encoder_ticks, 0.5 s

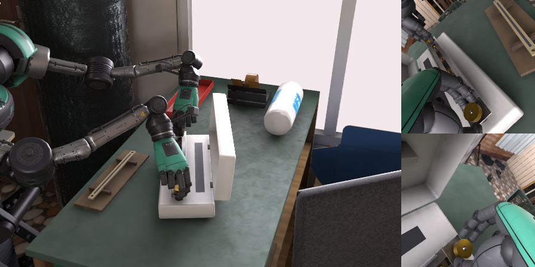R joints 79 7 -62 61 23 -106 93, 650 -95 87, 0 1 -100, 56 -83 0, 28, tips 15 25 125, 24 67 126, 6 69 126, -10 40 66, -21 39 59. L joints 70 26 -30 54 79 -101 -77, 601 216 87, -1 0 -100, 5 100 0, 28, tips 15 -25 124, 24 -68 126, 7 -68 125, -10 -40 66, -22 -39 59. Torso joints 220. Base. Camera 854 -1092 847, -12 85 -50, 99 14 -1
2950,2132,1345,2745,2306,841,3105,28,15,25,125,24,67,126,6,69,126,-10,40,66,-21,39,59,2849,2346,1704,2664,2943,895,1174,28,15,-25,124,24,-68,126,7,-68,125,-10,-40,66,-22,-39,59,220,0,0,2048

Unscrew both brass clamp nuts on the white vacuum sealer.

2967,2075,1356,2649,2288,803,3171,20,15,26,125,23,63,125,6,58,125,-10,40,65,-21,39,59,2899,2313,1679,2565,2942,847,1051,19,15,-31,124,24,-67,125,6,-63,125,-10,-41,65,-21,-39,59,220,0,0,2048
